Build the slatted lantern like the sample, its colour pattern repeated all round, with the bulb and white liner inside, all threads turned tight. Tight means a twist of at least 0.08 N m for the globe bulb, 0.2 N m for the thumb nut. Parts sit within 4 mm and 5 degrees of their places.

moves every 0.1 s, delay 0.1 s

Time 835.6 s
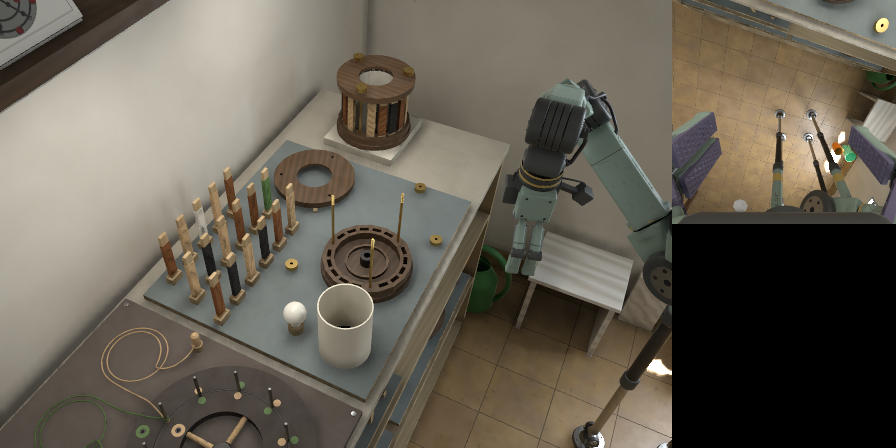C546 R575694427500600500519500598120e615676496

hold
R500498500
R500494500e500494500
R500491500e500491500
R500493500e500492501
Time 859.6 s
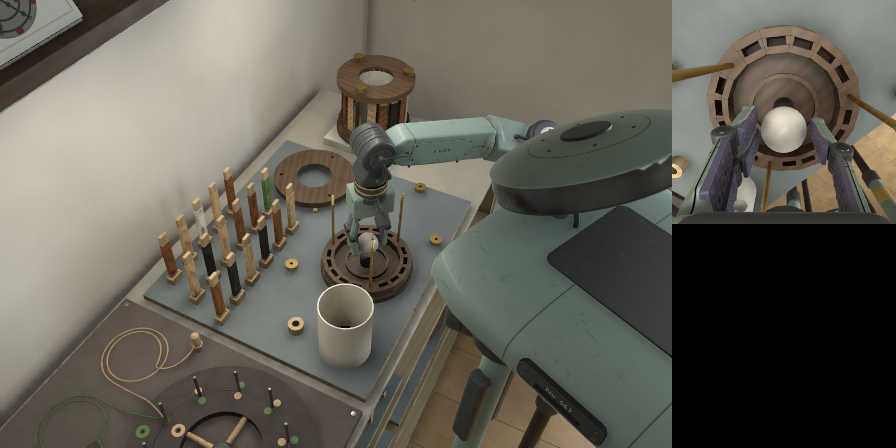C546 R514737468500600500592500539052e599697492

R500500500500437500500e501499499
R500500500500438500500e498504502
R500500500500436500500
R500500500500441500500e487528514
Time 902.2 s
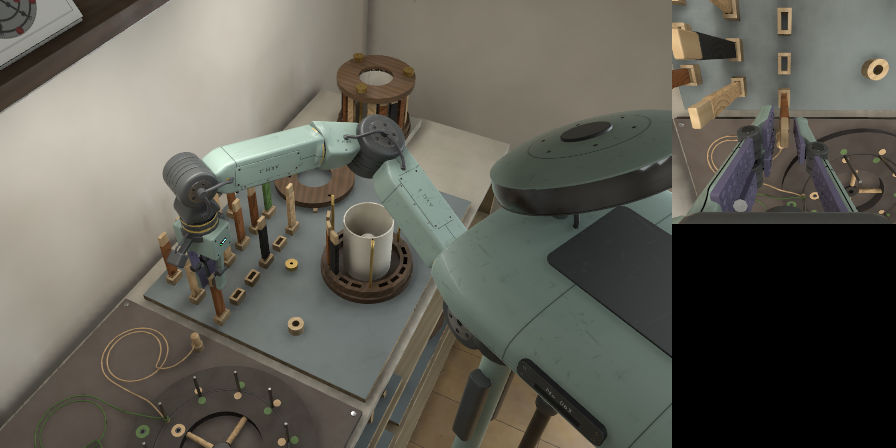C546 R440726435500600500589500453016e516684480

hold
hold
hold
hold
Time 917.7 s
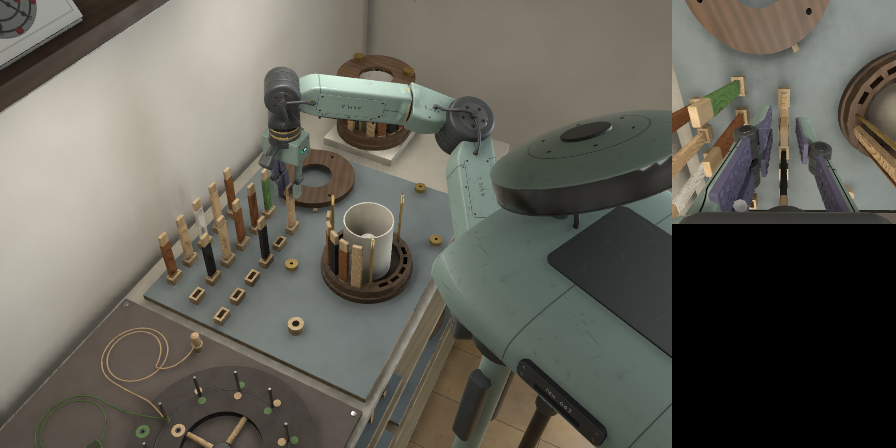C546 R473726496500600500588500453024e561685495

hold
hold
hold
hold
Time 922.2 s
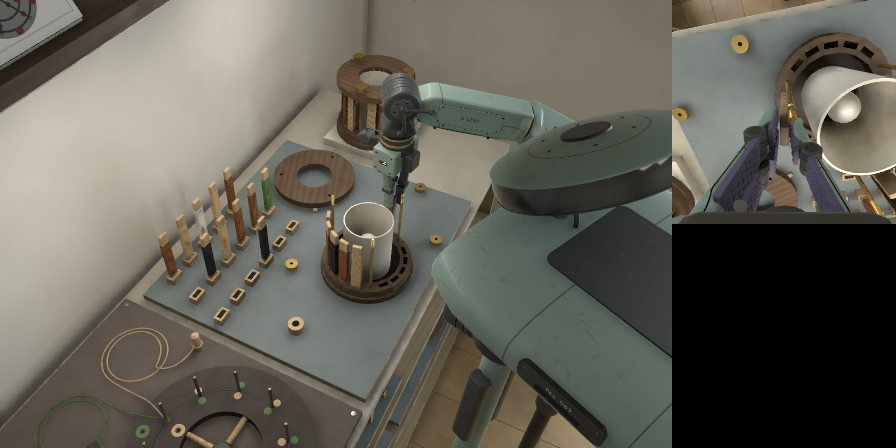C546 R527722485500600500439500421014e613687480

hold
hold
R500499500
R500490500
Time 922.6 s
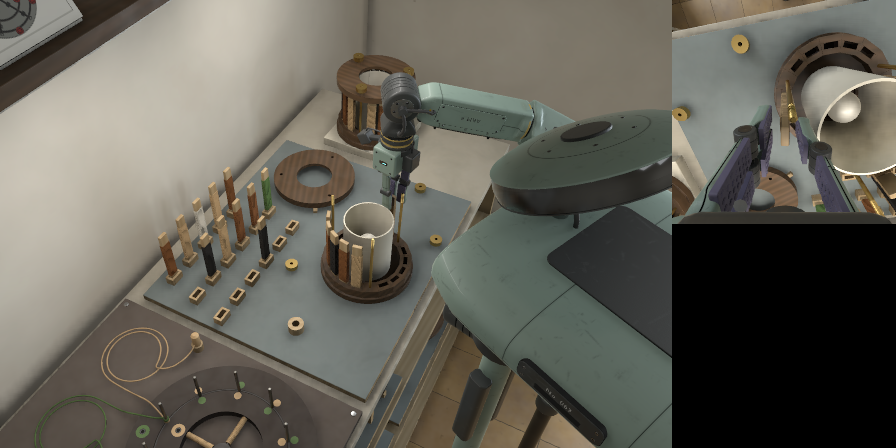C546 R527722485500600500439500421024e613687480

R500480500
R497471500
R493469501500501500500
R481476504500508500500e476489510
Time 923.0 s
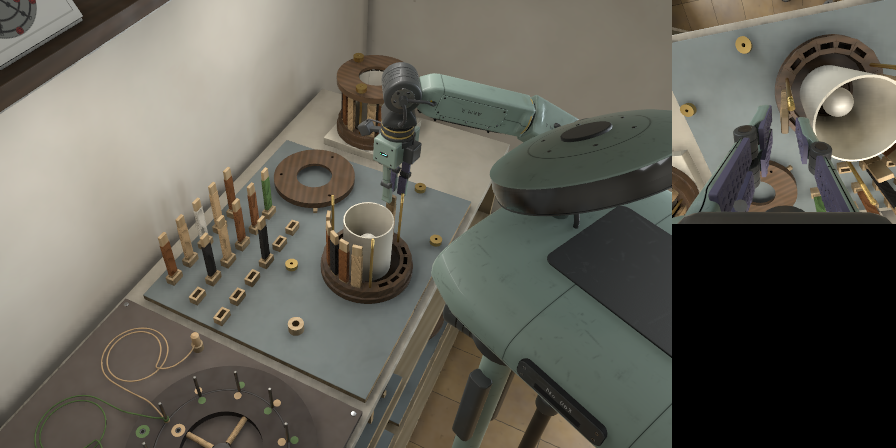C546 R527715485500600500439500421024e612684479

R468487505500517500500e467489514
R452496508500525499500e457485515
R443500510500530499500e448487517
R437500511501533500500e441495521
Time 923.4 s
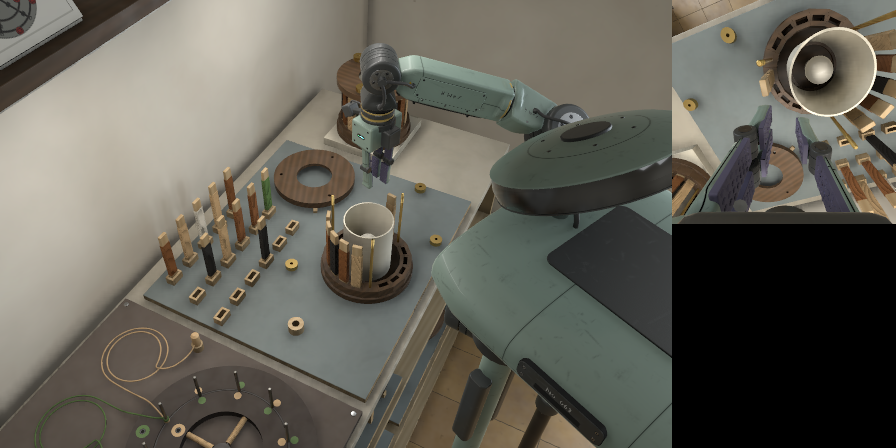C546 R514708487500600500424500436024e599678483

R436501511501534501500e438500519
R434501511501535501500e436499514
R435501511501534501500e436504510
R433502511501535501500e434502504
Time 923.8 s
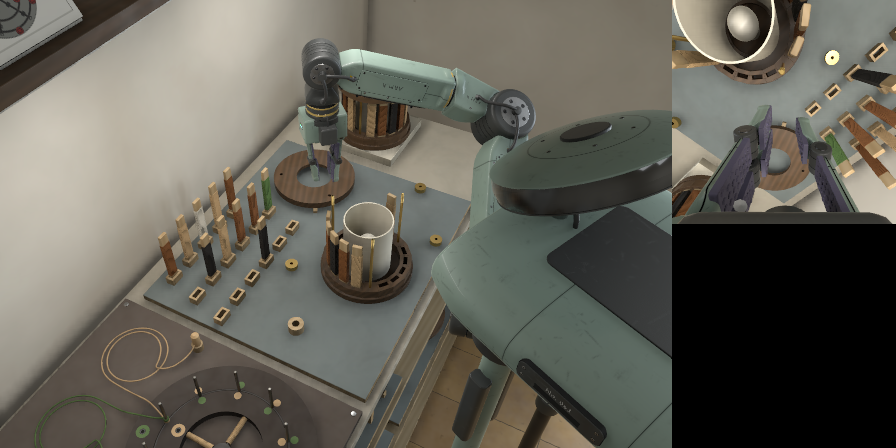C546 R489708491501600499403501477024e574676490

R434506511500535501500e437500497
R441511510501532501500
R451516508501528501500
R464518507501522501500
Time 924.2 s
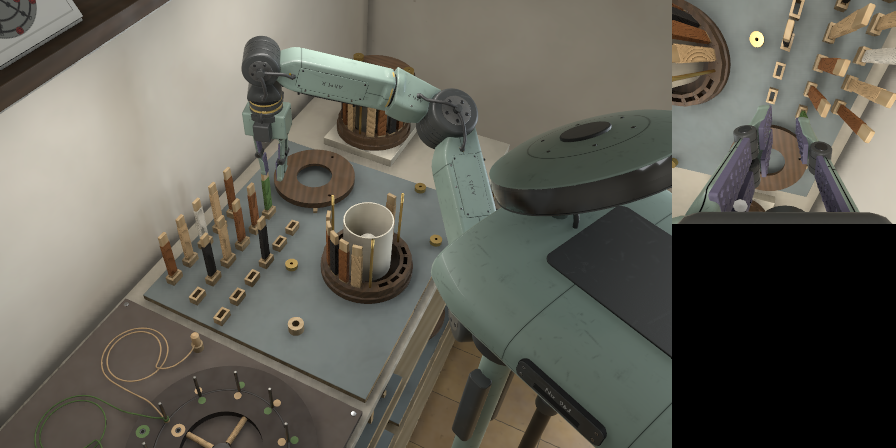C546 R462710495501600499403501524024e548676489

R478517505501515501500
R490511503501508501500
hold
hold
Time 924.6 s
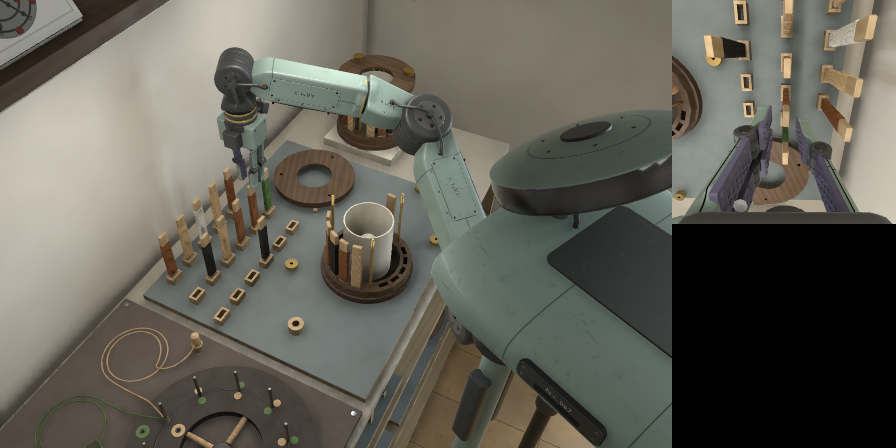C546 R452716496500600500411500546024e539678488

hold
R500500500
R500502500
R500510500
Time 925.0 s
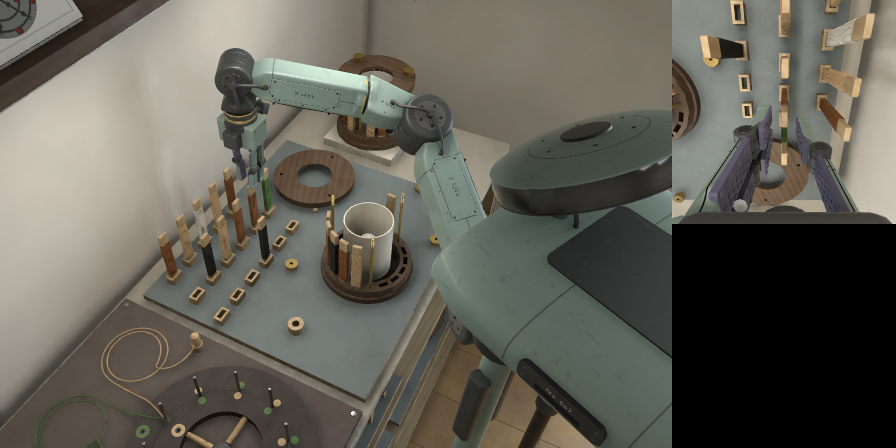C546 R452716496500600500411500546024e539678488

R500519501
R500523501
R500522501
R500513500
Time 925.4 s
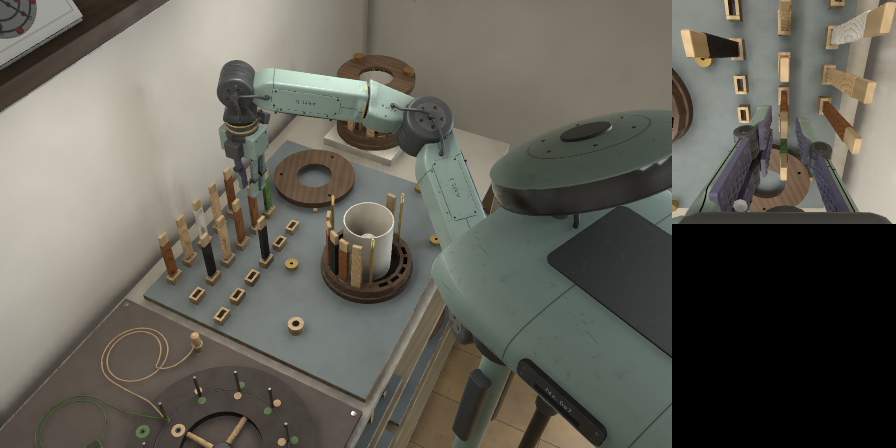C546 R452723497500600500411500546024e540681490

R500505500
hold
hold
R500500500500500500476
hold
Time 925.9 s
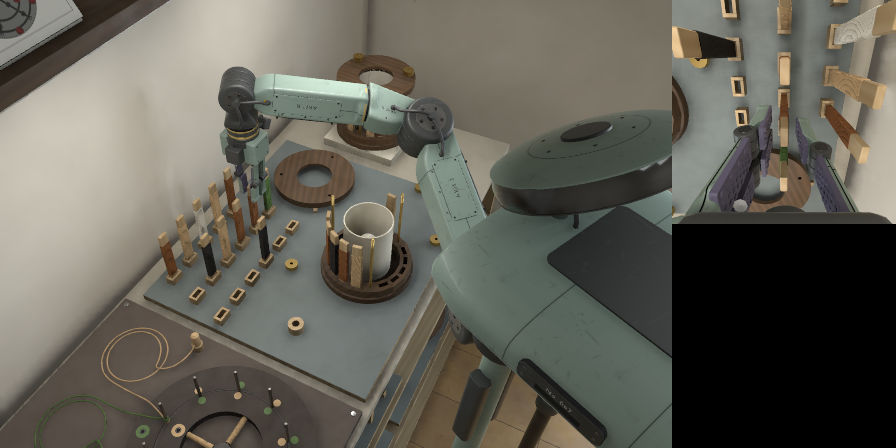C546 R452726497500600500411500546024e540682491

hold
hold
hold
hold
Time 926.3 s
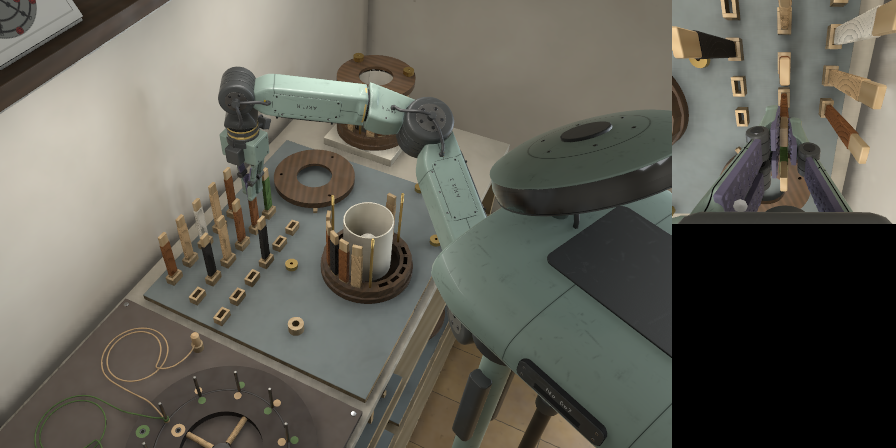C546 R452726497500600500411500546008e540682491

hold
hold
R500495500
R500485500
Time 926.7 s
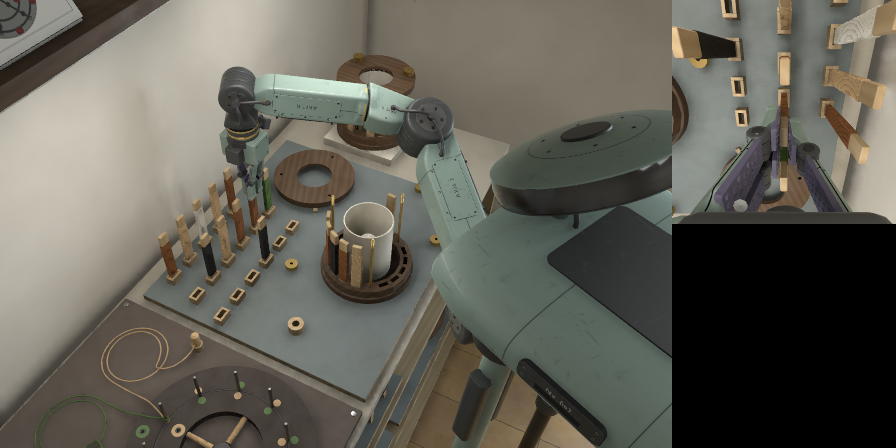C546 R452726497500600500411500546007e540682491

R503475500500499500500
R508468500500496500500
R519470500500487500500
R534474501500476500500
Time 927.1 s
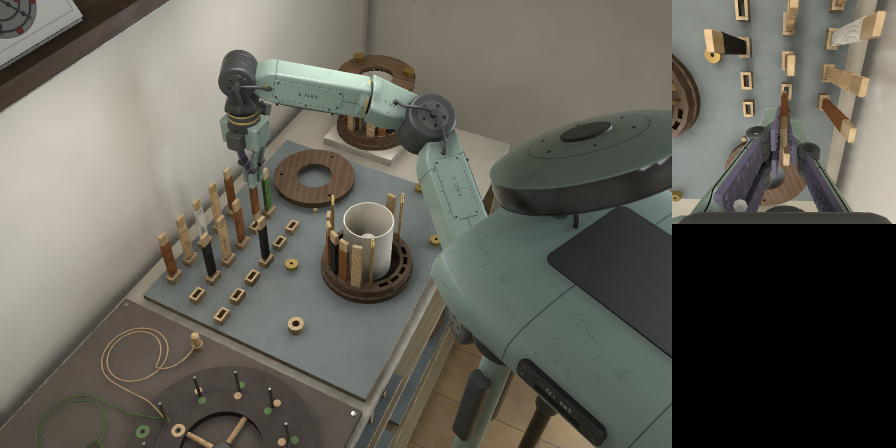C546 R454715497499600500409499542008e541678489

R548482500500465499500
R559488500500458499500e551507511
R564494500499455499500
R565498500499455499500
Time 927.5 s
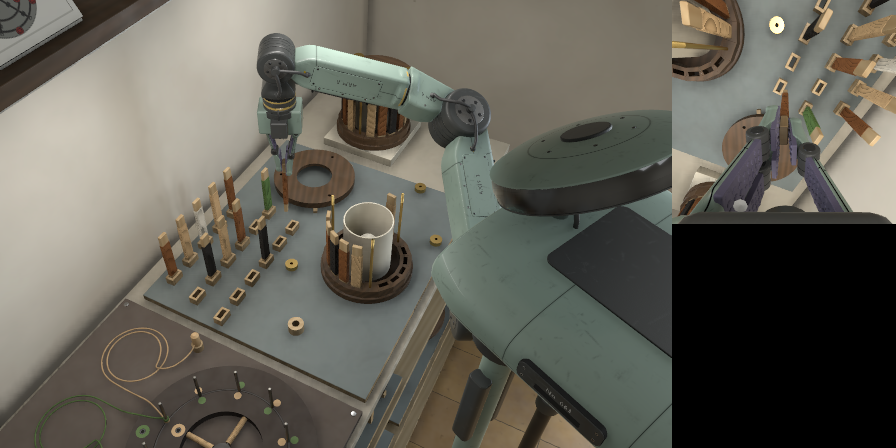C546 R474708497499600501400499493008e557677491

R566500500499454499500
R566500500499454499500e557516499
R564500500499456499500e558506489
R561500500500457499500e557500482
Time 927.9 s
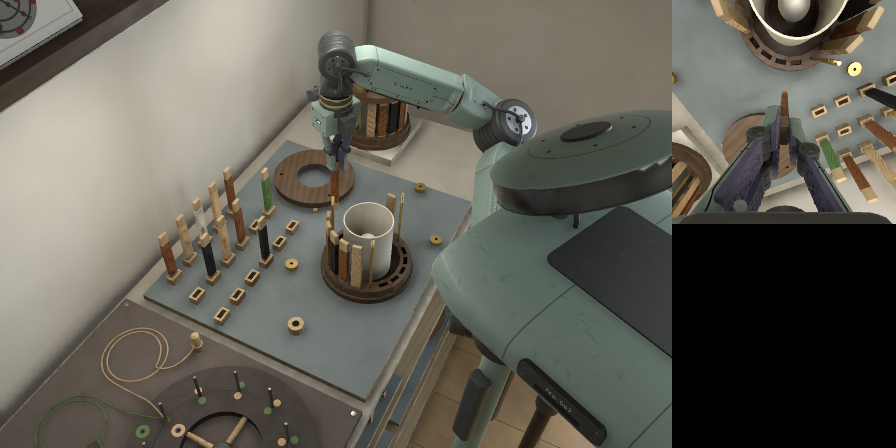C546 R501708498499600500424499435007e580685494

R553500499500462499500e549500481
R541501497499471499500e538497481
R525502491499480499500e525495484
R510501482500489499500
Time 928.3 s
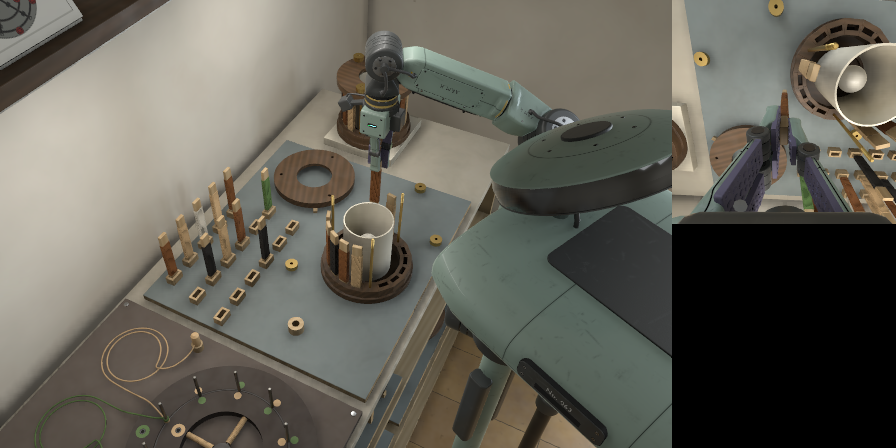C546 R521708497499600500462500407007e601685486

R500504477500495499500
R495509479500498500500
R495514486
R498518494
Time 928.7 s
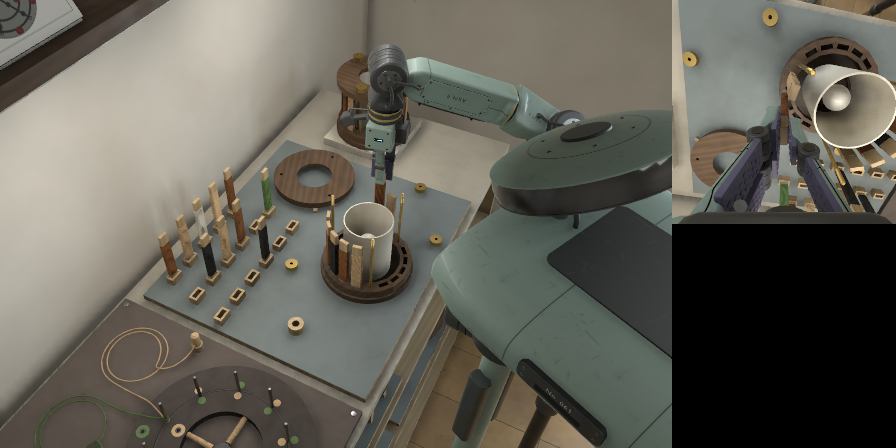C546 R521710489500600501470501405007e604684484

R500517498
R500509500
hold
hold
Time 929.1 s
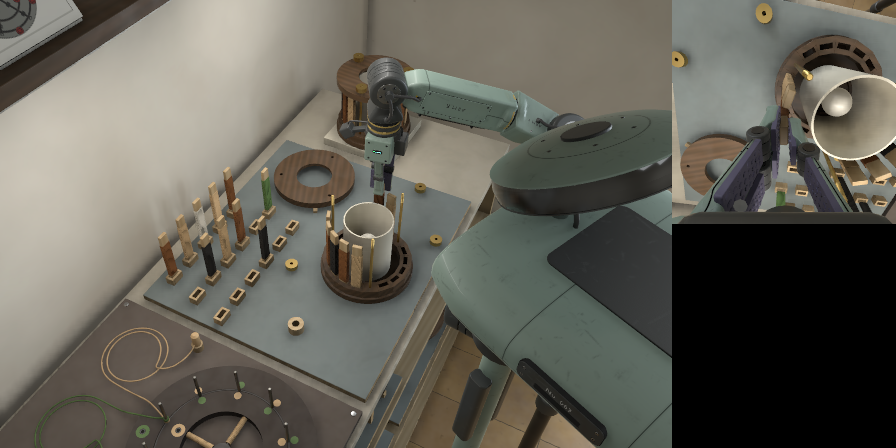C546 R520716488500600500469500405007e605686485

hold
R500501501
R500503501
R500506501
R500509500
R500512500
